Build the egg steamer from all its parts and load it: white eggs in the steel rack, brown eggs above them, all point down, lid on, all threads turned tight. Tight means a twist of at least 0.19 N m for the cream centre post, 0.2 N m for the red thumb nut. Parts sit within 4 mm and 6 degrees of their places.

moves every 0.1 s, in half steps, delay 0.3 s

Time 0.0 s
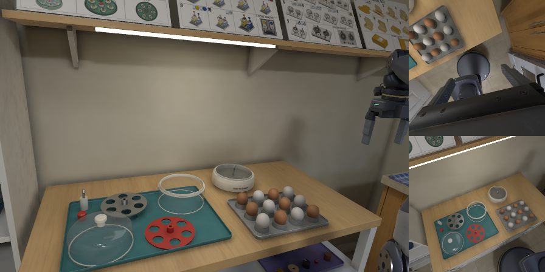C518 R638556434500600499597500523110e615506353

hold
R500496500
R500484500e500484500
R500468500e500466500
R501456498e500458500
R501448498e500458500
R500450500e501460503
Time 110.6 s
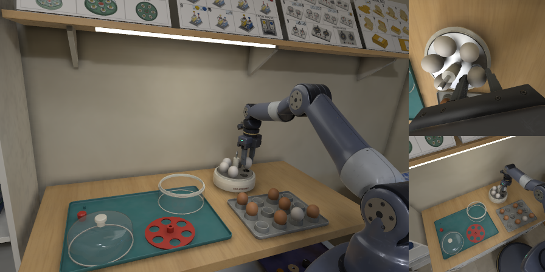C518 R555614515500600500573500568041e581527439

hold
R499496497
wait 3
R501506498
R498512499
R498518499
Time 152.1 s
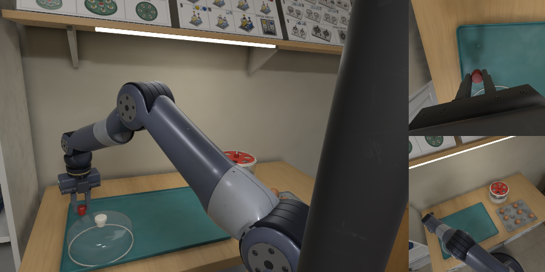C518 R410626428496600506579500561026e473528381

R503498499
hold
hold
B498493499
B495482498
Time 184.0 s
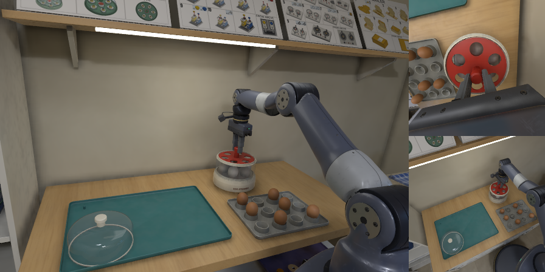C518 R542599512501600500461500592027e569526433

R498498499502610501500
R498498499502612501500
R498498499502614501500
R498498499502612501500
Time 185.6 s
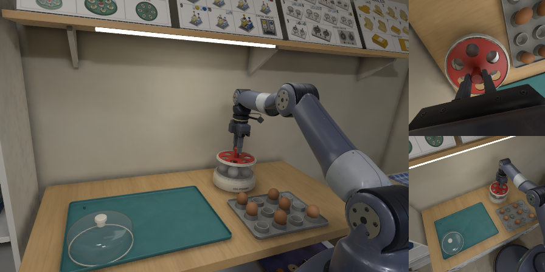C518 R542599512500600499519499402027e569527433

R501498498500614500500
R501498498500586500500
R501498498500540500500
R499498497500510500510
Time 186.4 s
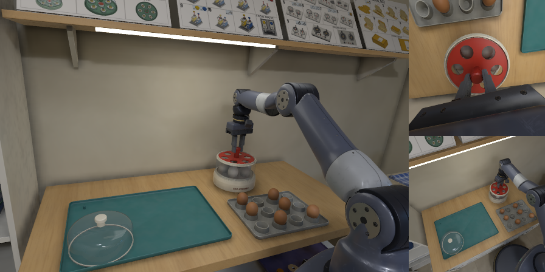C518 R542599512500600500414500449029e569527433

R503500499500428500500
R501498498500394500500
R501498498500384500500
R501498498500382500500
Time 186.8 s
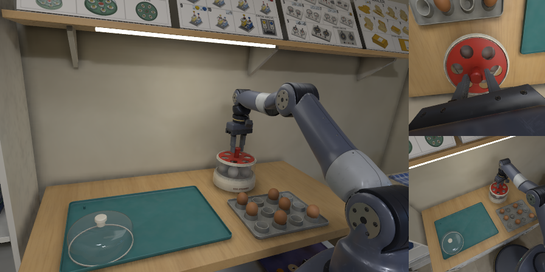C518 R542599512500600500418500442037e569527433

R501498498500382500500
R502498497502382501500
R502500497502382501500
R501498498501380498500
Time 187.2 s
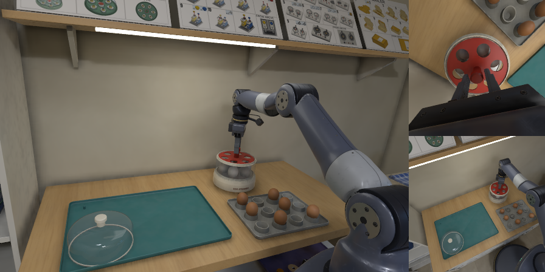C518 R542599512500600499487499401037e569527433

R501498498501382498500
R501498498500382500500
R503498499500384500500
R501500498500384500500
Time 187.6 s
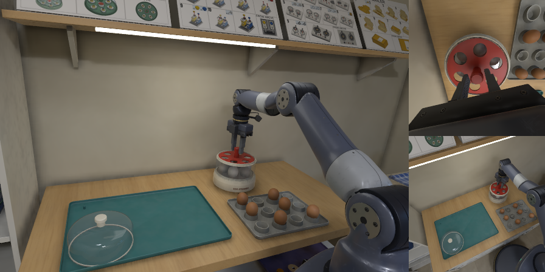C518 R542599512500600500569500427037e569526433

R501498498501384498500
R501498498501408498500
R501498498500456500500
hold
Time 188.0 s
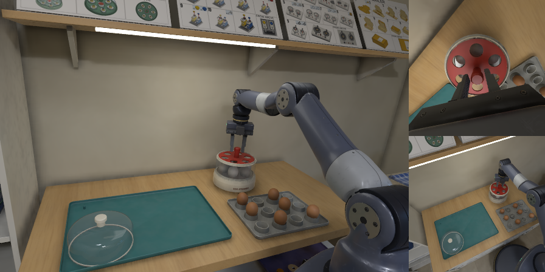C518 R542599512500600500600500507037e569526433

hold
hold
R501498498500500500463
hold
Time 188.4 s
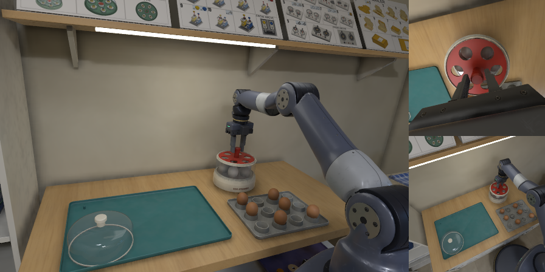C518 R542599512500600500588500548037e569526433

hold
hold
hold
hold
R500500496500524500500
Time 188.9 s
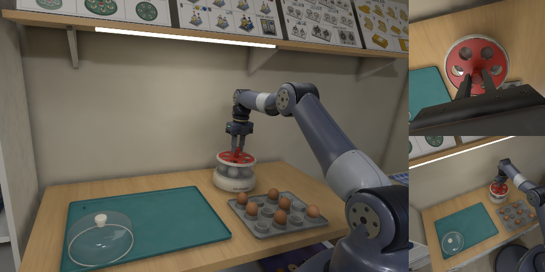C518 R542599512500600500588500548027e569526433

R500500496500564500500
R499502497500592500500
R499502497500600500500
R499502497499600502500
R499502497499600502500
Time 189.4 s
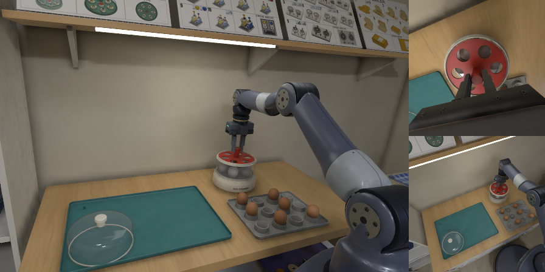C518 R542599512500600500596500527027e569526433

R499502497499604502500
R499502497499604502500
R499502497499594502500
R499502497501582503500
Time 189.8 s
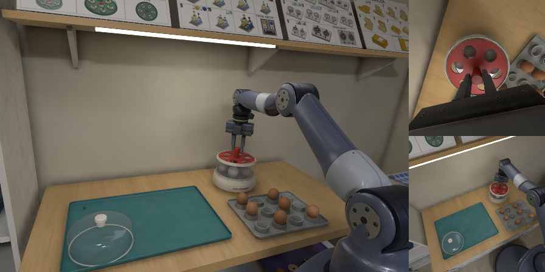C518 R542599512501600500589500455027e569527433

R499502497502576501500
R498502499500572500500
R498502499499572502500
R498502499501572503500
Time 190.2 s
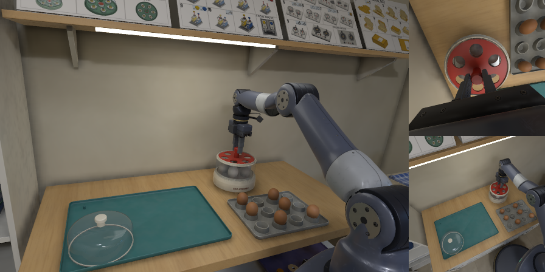C518 R542599512500600500539500408027e569527433

R501502498502572501500
R501502498500572500500
R501502498500558500500
R501502498500530500500
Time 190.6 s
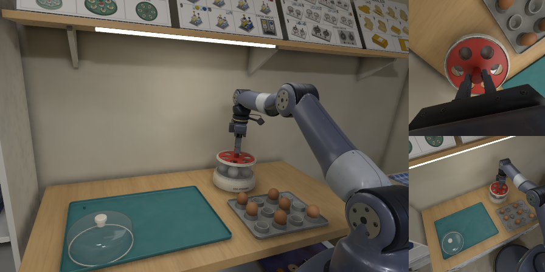C518 R542599512500600500488500401027e569527433

hold
hold
R502500497500504500510
hold
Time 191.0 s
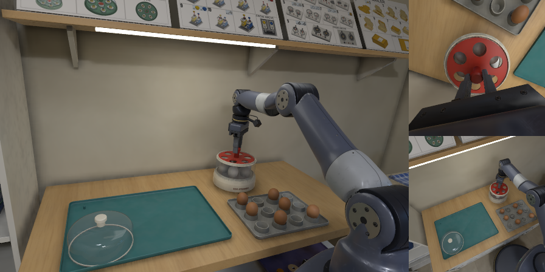C518 R542600512500600500453500412027e569527433

hold
hold
R501494498
R506468494500498500500
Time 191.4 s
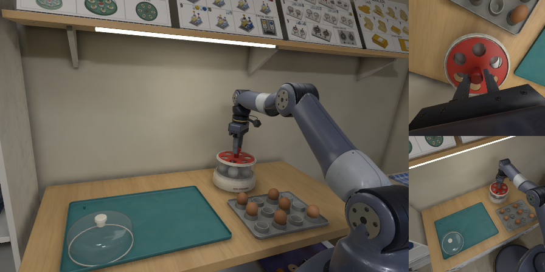C518 R542600512500600500452500412037e569527433

R512446486498492499518
R537466464499474495500
R560502440496458491500
R570522427497450489500
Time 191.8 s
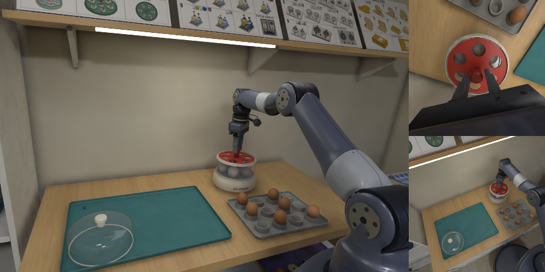C518 R542597512500600500452500412037e570525432

R570532427498448487500
R571536430498448487500
R571536430498450487500
R568536431500452488500
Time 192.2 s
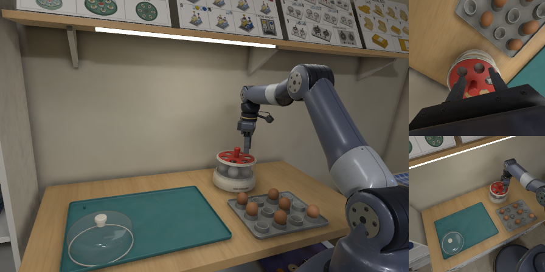C518 R553595501506600499477500403055e574512424

R567536432502452489500
R559546442502458489500
R546556453502468492500
R524558475500484496500
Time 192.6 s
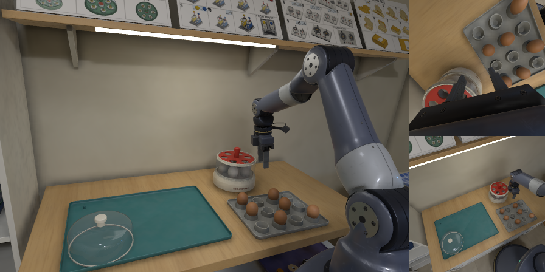C518 R568603486515599502515500401055e579501415

R509552492501494498500
R501532498
hold
R501498498
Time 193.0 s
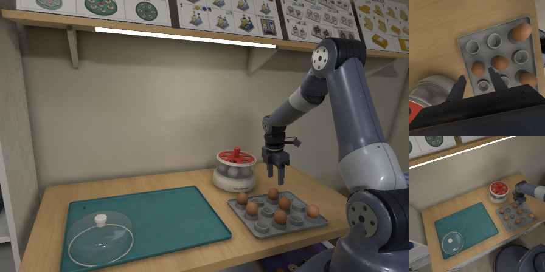C518 R578615476519598508539500408055e581498412

hold
hold
hold
hold
R500498500
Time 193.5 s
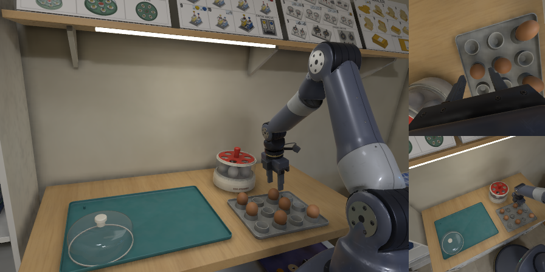C518 R578619476519598508539500408055e581500414

hold
R500500500
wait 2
R501520498
R501542498
R500546500
R500540500
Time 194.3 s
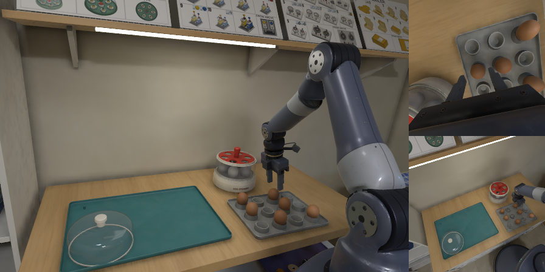C518 R578619477519598508539500408055e581500414

R501522498500500500500
hold
hold
R500498500500500500482
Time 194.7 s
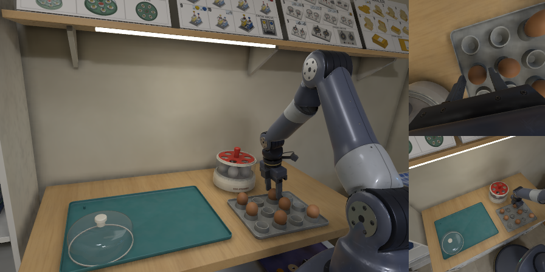C518 R578629476519598508539500408055e580505419

hold
R501500498
hold
hold
hold
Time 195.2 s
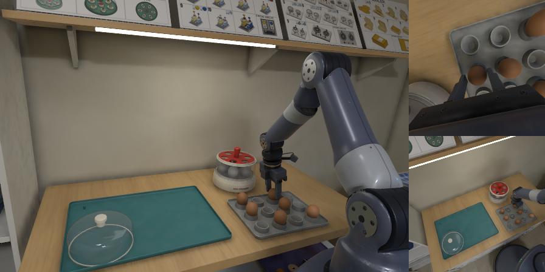C518 R577629477519598508539500408044e580505420

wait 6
R501466498
R499430502500498500500
R490408510500492500500
R479402520500486500500
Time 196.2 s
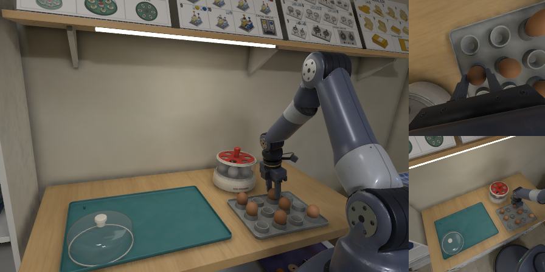C518 R578629476519598508539500408041e580505420

R466408536500478500500
R454418547500472500500
R447432555500466500500
R445446558500464500500
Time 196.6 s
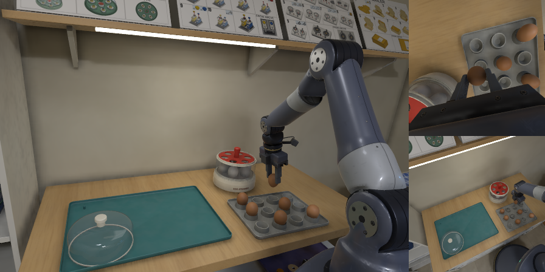C518 R575611479519598509545500411041e581498411

R442452561500464500500
R443456559500464500500
R444458560502462501500
R445460558502462501500
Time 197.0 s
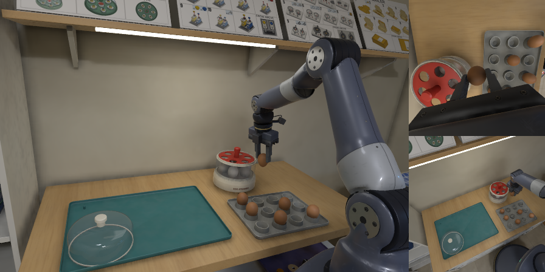C518 R564596491516598513565500424041e578499411

R444460557500464500500
R442464561500464500500
R444478560502464501500
R447496559502464501500
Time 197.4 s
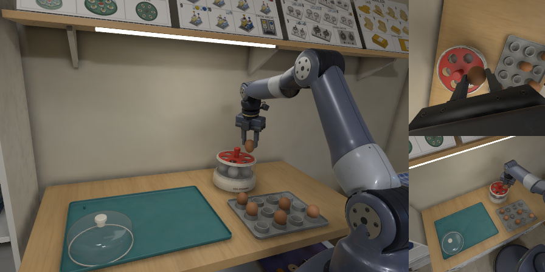C518 R551587504511598517583500445041e573505418

R456526548502470501500
R466554536502478501500
R482562519502488501500
R494556506
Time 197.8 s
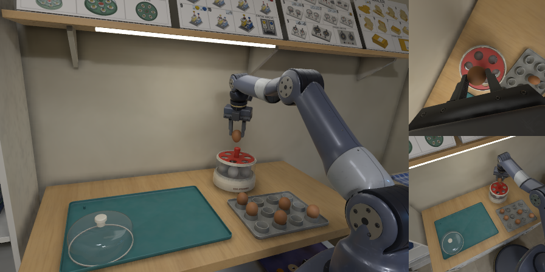C518 R539583518507598519595500470041e567520428

R500534500
hold
hold
hold
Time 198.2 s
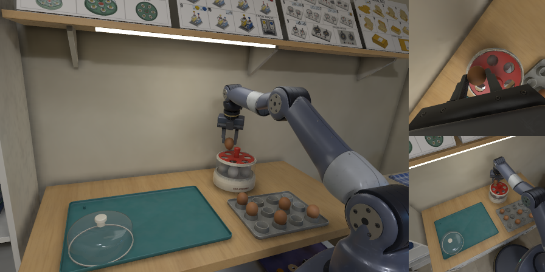C518 R534595523504598520598500480041e564530433

hold
hold
hold
R503496499
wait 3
R500504496
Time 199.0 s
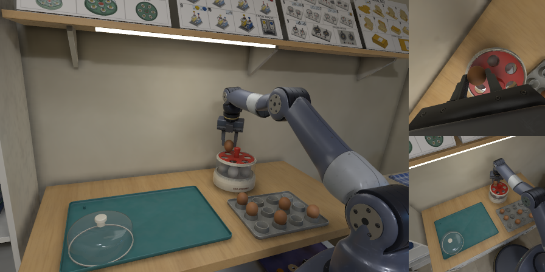C518 R534596523504598520598500480041e564530433

R501512494
R502516497
R502518497
R501514498
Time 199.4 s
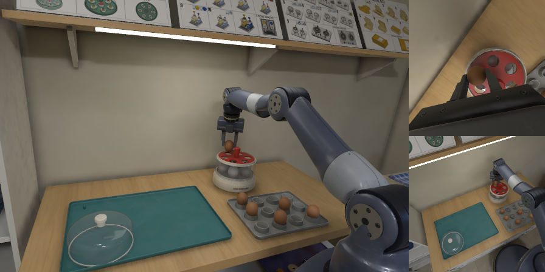C518 R534597523504598520598500480041e564530433

R501510498
hold
hold
hold
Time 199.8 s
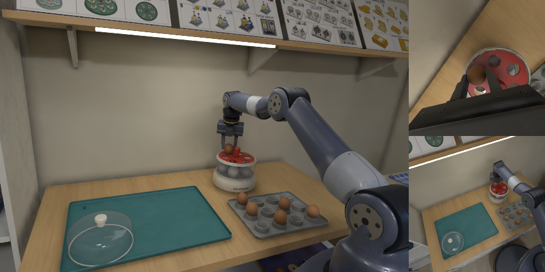C518 R534601522504598520598500480041e564530433

R503500499501500498510
R503500499501500498508
hold
hold
hold
